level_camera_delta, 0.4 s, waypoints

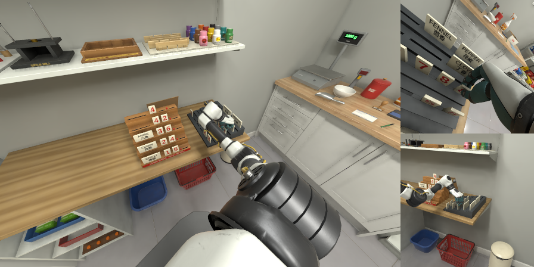R 159 600 625, 4 100 2, 91 -5 42, 3, tips 15 36 125, 24 55 126, 7 54 126, -10 40 66, -22 39 59. Base. Head -45 46. Camera 686, 0 72 70, 100 0 0

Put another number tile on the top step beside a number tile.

R491467501501496500497t502513495i498495497m500494497r500500495l501501497 B500500500 E501500
